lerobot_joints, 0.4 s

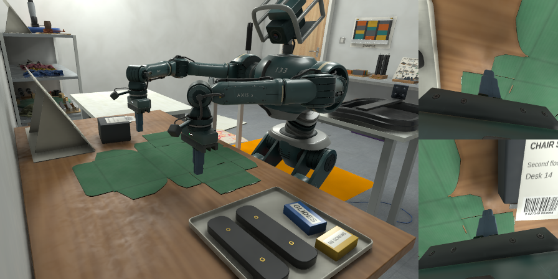R joints 95 29 -95 64 -85 89 -146, 587 -207 57, 0 0 -100, 1 -100 0, 0. L joints 98 30 -101 64 100 -87 33, 584 216 57, -1 -1 -100, 0 -100 1, 0. Torso joints 247. Base. Camera 965 807 399, -54 -77 -34, -82 56 3
{"right_j1.pos": 95.0, "right_j2.pos": 29.1, "right_j3.pos": -94.9, "right_j4.pos": 64.2, "right_j5.pos": -84.9, "right_j6.pos": 89.4, "right_j7.pos": -145.9, "right_grip.pos": 0, "left_j1.pos": 98.2, "left_j2.pos": 30.0, "left_j3.pos": -101.2, "left_j4.pos": 64.4, "left_j5.pos": 100.3, "left_j6.pos": -86.8, "left_j7.pos": 33.4, "left_grip.pos": 0, "t1.pos": 247.0, "forward.pos": 0.0, "left.pos": 0.0, "turn_left.pos": 0.0}

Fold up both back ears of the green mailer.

{"right_j1.pos": 90.8, "right_j2.pos": 28.5, "right_j3.pos": -96.5, "right_j4.pos": 63.4, "right_j5.pos": -86.5, "right_j6.pos": 84.7, "right_j7.pos": -145.6, "right_grip.pos": 0, "left_j1.pos": 93.4, "left_j2.pos": 29.2, "left_j3.pos": -101.6, "left_j4.pos": 63.2, "left_j5.pos": 98.0, "left_j6.pos": -82.7, "left_j7.pos": 33.1, "left_grip.pos": 0, "t1.pos": 247.6, "forward.pos": 0.0, "left.pos": 0.0, "turn_left.pos": 0.0}
